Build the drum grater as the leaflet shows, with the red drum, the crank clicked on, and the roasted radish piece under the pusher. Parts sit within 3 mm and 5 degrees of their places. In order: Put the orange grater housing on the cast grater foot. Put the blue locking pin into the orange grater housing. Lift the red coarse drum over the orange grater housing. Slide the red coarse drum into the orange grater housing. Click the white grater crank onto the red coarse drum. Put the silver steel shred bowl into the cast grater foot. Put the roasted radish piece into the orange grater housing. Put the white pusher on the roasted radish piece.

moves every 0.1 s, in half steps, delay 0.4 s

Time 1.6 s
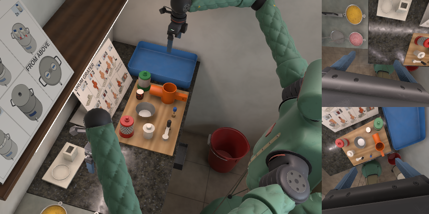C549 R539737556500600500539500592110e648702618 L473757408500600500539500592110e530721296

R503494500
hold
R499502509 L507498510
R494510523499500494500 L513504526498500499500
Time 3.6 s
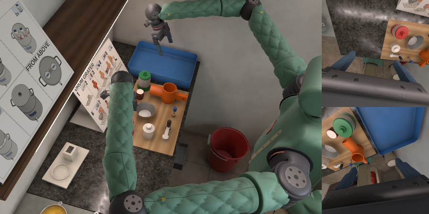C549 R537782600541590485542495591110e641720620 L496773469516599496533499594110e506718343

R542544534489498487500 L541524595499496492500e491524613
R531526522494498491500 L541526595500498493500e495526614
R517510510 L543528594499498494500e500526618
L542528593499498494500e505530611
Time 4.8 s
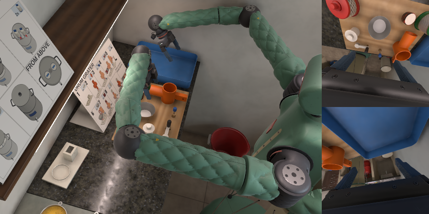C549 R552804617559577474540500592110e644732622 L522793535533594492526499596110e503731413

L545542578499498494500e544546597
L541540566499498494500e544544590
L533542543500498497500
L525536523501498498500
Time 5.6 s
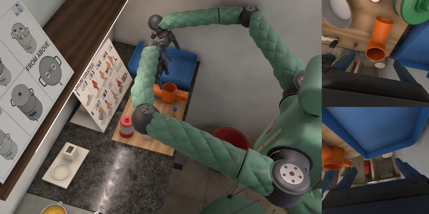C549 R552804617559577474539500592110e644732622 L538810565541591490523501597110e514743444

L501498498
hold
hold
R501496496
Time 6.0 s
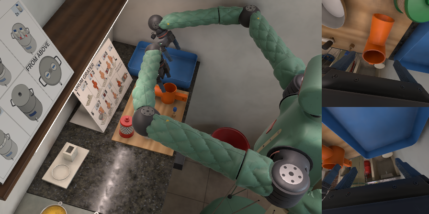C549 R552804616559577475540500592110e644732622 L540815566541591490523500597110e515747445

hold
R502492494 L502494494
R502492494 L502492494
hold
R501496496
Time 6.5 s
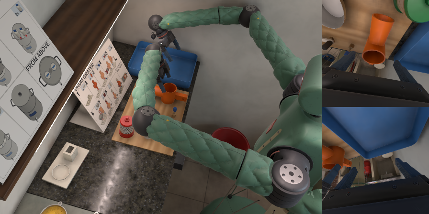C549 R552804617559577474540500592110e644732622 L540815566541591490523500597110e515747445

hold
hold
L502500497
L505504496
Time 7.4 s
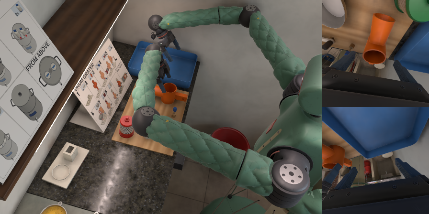C549 R552804616559577475540500592110e644732622 L541815565541591490523500597110e515747444

L519540491
L519534494
L516530494
L513522495
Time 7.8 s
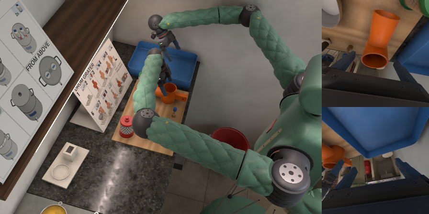C549 R552804616559577475540500592110e644731622 L543822564541591490523500597110e515750444

L508512496
L505504496
hold
hold
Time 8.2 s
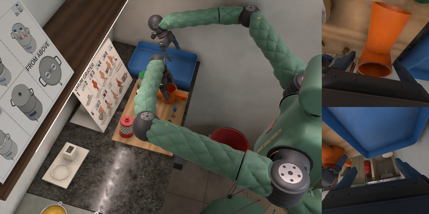C549 R552804616559577475540500592110e644732622 L547831563541591490523500597110e516755444

L500496497500500500460
L501496498500500500460
L501496498500500500460
L502496497500500500460
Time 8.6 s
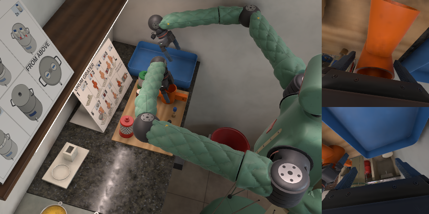C549 R552804616559577475540500592110e644732622 L548832563541591490523500597110e516756444

L501496496500500500476
hold
L501496498
hold
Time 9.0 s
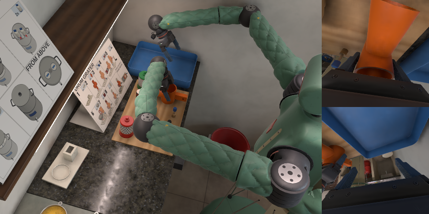C549 R552804616559577475540500592110e644732622 L548832563541591490523500597078e516756444

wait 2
L501488498
L501476496
L497456490504502501500e497484500
L492440480507504500500e489476485
L481426465514508500500e476472461
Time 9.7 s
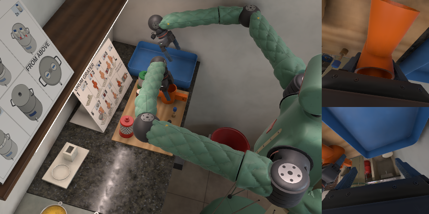C549 R552804616559577475540500592110e644732622 L548832563541591490523500597078e516756444

R502496494500500500460 L471420450519514501500
R501498481500500500460 L463422437523518502500
R498500464500500500460 L460422432526520501500
R492504438500500500460e471508492 L456430430528520502500
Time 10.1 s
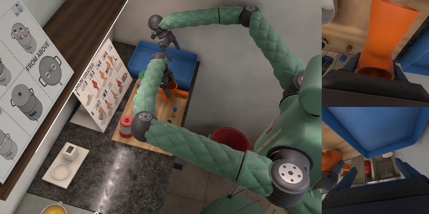C549 R552804616559577474540500592110e644732622 L546821560540591494526495596078e512749438

R488506416500500500474e465508490 L452436429528522505500
R487504400e459510488 L449444430528522505500
R486506395e458512487 L446450430530524506500
R483502392e450510484 L442454430530524506500
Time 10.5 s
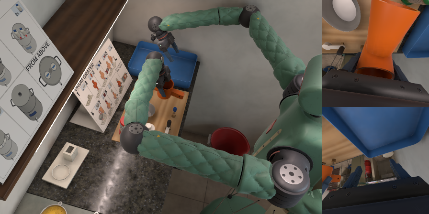C549 R551804611559577475540500592069e644732622 L539807548538592504538480590078e506745422

R485502394e448510483 L441460431529522508500
R486506395e451512483 L441470434529522508500
R487506393e448514480 L439474434530524509500e499522408
R489510394500500500500e448518480 L437480436529522511500
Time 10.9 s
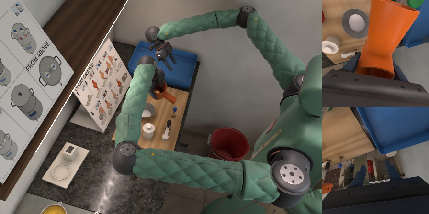C549 R548806590559577475539500592054e639733621 L528796533536592518554464577078e500743400

R493514392e445518478 L433482435529522511500
R499522394e447518477 L435488437528522512500
R501524398e446522476 L432494437528522512500
R506524409e451522480 L430492440530520514500
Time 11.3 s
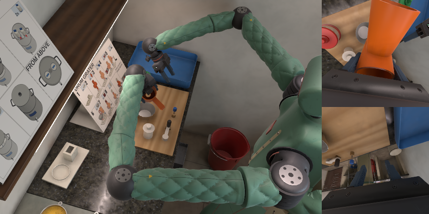C549 R545808568559577475539500592054e632733618 L515791519534589531568454557078e499745378

R512528418 L426496438530520514500
R520534438 L426502438530520514500
R520530458 L422500440531520515500
R518522478 L420504441530518516500e520540451
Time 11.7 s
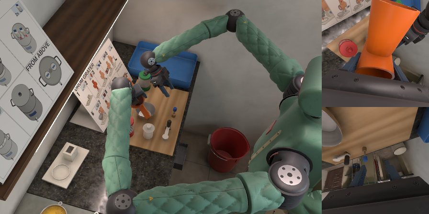C549 R545813546559577475539500592054e623736615 L500789506532584544580451535078e501750359

R514516490 L418504442530518516500e520540458
R510506497 L418504442530518516500e519540467
L416508443529516518500e517544476
L413506443529516518500e516544484
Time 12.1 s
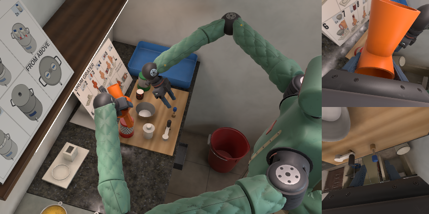C549 R549820535559577475539500592054e619740613 L482790492530575559589456510078e507760340

L414508444529516518500e513542492
L413506446531514519500e510540500
R502498501 L411506446531512519500e507542510
L409504448529512518500e505540521
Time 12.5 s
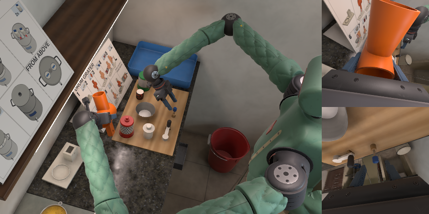C549 R550822534559577475539500592054e620741613 L466791481529567569594466492078e510765333

L413506450527510517500e498534530
L422506457526508516500
L432508464522506513500
L456516476515504510500
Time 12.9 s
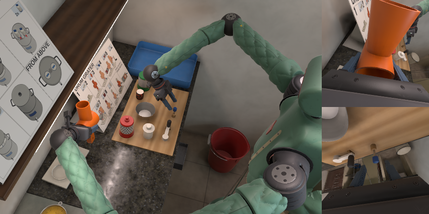C549 R550822534559577475539500592054e620741613 L447793469529555579596483476078e514773330

L475524487508502506500
L492520497
L500516500
hold
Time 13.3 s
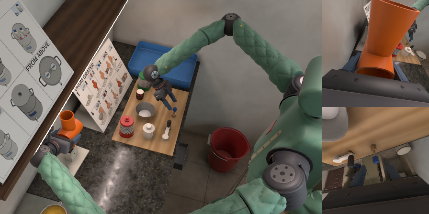C549 R550822534559577475539500592054e620741613 L431796460529543585595498469078e514779333

hold
hold
L504496501
hold
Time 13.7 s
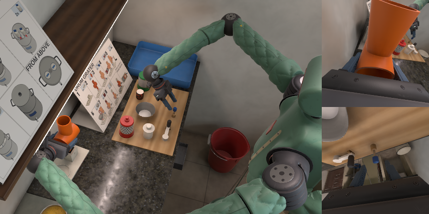C549 R550822534559577475539500592054e620741613 L428801459529542586595500468078e515782335

R504498505 L503496500502500501500
R504500505
hold
hold
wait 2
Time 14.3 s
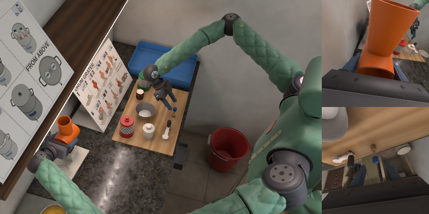C549 R550822534559577475539500592054e620741613 L429801459529542586595500468078e515782335

L503496502
L505498503500502500500
L504502505
L502504504
L503506502
L504506501499500502500
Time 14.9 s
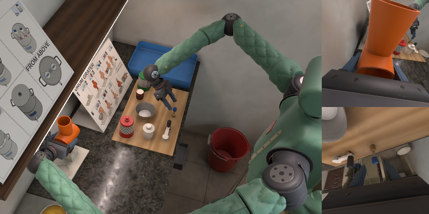C549 R550822535559577475539500592054e620741613 L429801459529542586595500468078e515783335

L504508501e492500521
L503508502500500500500
R503498502 L502506501
L503508500
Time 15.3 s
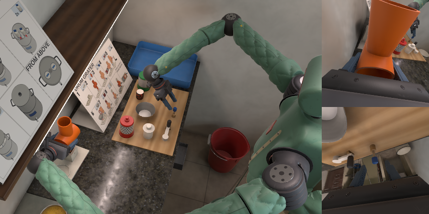C549 R550822535559577475539500592054e620741613 L429803459529542586595500468078e515783336

L503508500
L504508501
L504506501
L503506500
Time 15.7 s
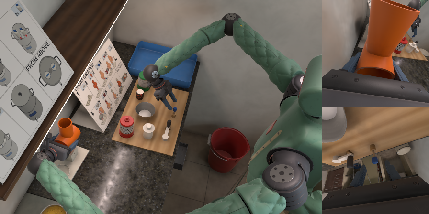C549 R550822535559577475539500592054e620741613 L429806460529542586595500468078e515783336

L502508501
L502508501
L503508500
L503508500
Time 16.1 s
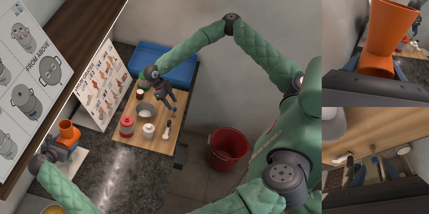C549 R550822535559577475539500592054e620741613 L429808459529542586595500468078e515784336

L503508500
L502506501
L502504501
L504504501
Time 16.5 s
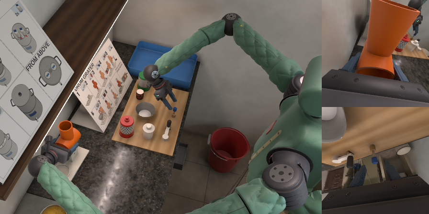C549 R550822535559577475539500592054e620741613 L429811459529542586595500468078e515786337

L503502500
L503500500
hold
hold
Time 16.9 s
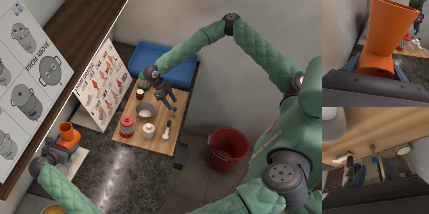C549 R550822535559577475539500592054e620741613 L429813460529542586595500468078e516787337

L503496500
hold
hold
R503496500
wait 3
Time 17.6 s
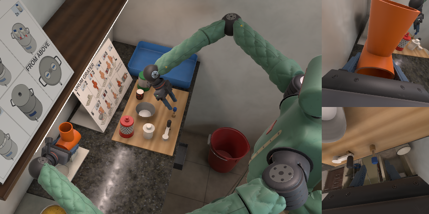C549 R550822535559577475539500592054e620741613 L429813459529542586595500468078e516787337

hold
L504496501500500500520
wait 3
L501496498
R504502498 L499494492
R507506497 L494490481
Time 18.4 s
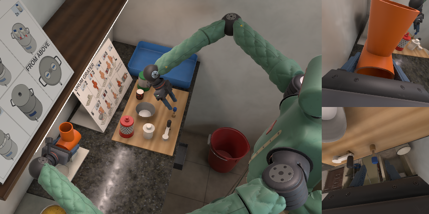C549 R550822535559577475539500592054e620741613 L429813459529542586595500468092e516787337

R512512494 L488482465
R516516492 L484472450
R517518493 L483468444
R518516496 L484468447e493482500
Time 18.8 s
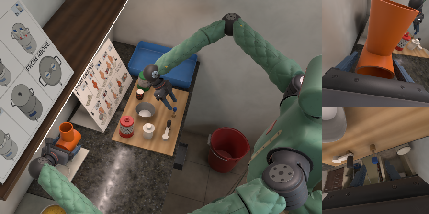C549 R550822535559577475539500592054e620741613 L429813459529542586595500468098e516787337

R514512498 L487474456
R508508499 L492482473
L498492489
R503500500
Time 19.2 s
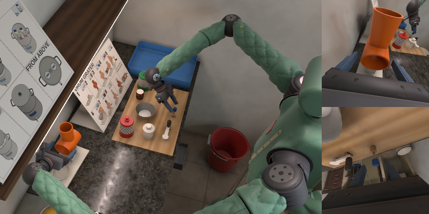C549 R552826533559577475539500592054e621743613 L425809449529542586595500468098e517785333

hold
R503496500500500500460
R502496501500500500460
R502498501500500500460
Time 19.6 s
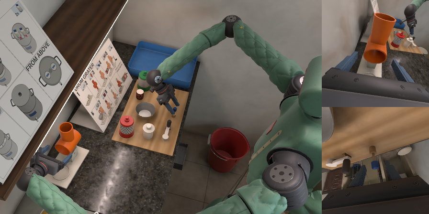C549 R554828533559577475539500592054e622744614 L423806443529542586595500468098e517782331

R502498501499500502466
hold
R504498501500500500500
hold
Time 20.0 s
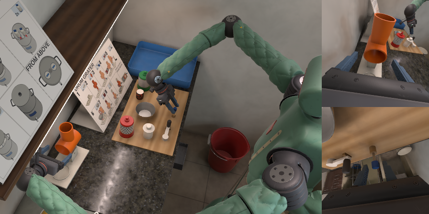C549 R554828533559577475539500592031e621744613 L423805443529542586595500468098e517782331

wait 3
L505496503
L507496505
hold
hold
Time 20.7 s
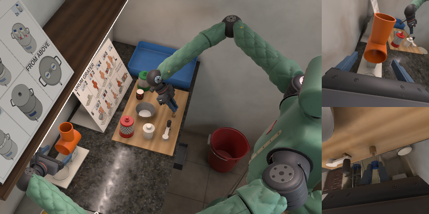C549 R554828533559577475539500592018e622744614 L423806443529542586595500468098e517782331

R502488501
R502478501
R502462501
R501448498e494480498
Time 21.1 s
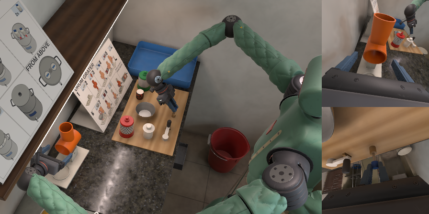C549 R554828533559577475539500592018e622744614 L423806443529542586595500468098e517783330

R491442489501500506500e485470494
R477440477504502512500 Le491502523
R459444461506504519500
R442446447509504526500
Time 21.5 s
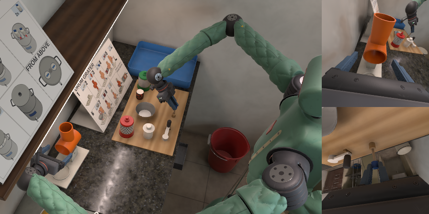C549 R554822533559577475539500592018e622742614 L423806443529542586595500468098e517783330

R435458437509504529500
R426458431510504534500
R428466429512504535500
R429472430512504535500e437474458
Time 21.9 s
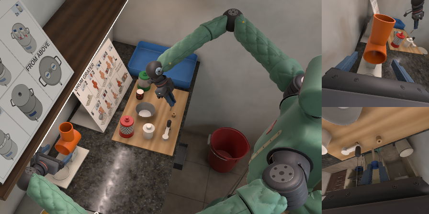C549 R546810525548585477541501591018e618733612 L423806443529542586595500468098e517782330

R427482426511504537500
R429490428511502537500
R428496429512502538500
R426504428512502538500e430490443
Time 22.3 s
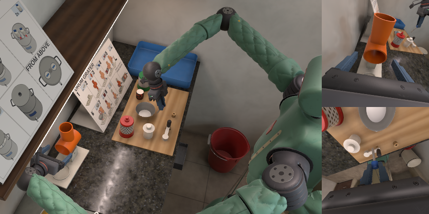C549 R532803512529594483543504590018e610729607 L423806443529542586595500468098e517782330

R426512428512502538500e431494441
R426516431512502538500e430498436
R425522432512502538500
R425528432511500537500
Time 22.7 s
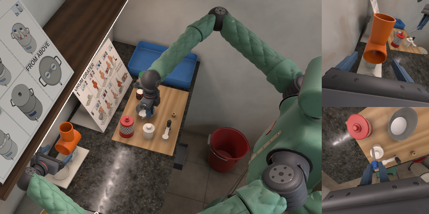C549 R516802496503600491543507590018e597724597 L423806443529542586595500468098e517783330

R424534434511500537500
R423538436511500537500
R423542438511500537500
R424544444512500535500
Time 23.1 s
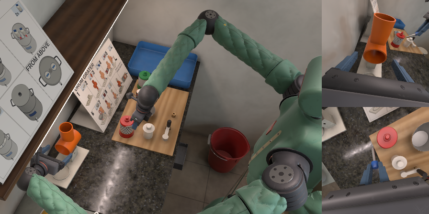C549 R500806481477597499542511590018e584721585 L423806443529542586595500468098e517782330

R422546445510500534500
R423550446510500534500
R424550451509500533500
R428548456508500530500
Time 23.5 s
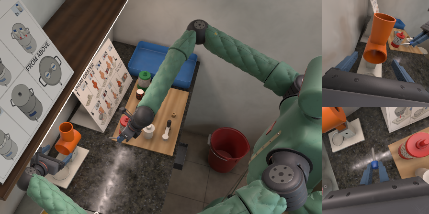C549 R483815467453588506538514591018e571726570 L423806443529542586595500468098e517782330

R431544463508500527500
R438538470507500525500
R446526486506500516500
R456512500503500510500
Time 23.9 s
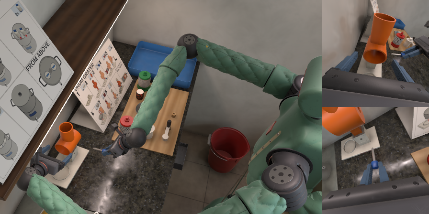C549 R467825456435575511535516592018e561735554 L423806443529542586595500468098e517782330

R470504508
R484502508
hold
R499496502
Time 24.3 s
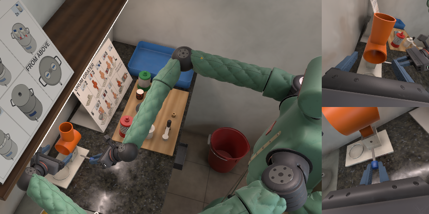C549 R453832450425564515533517593018e556745542 L423806443529542586595500468098e517782330

hold
hold
hold
R502496504
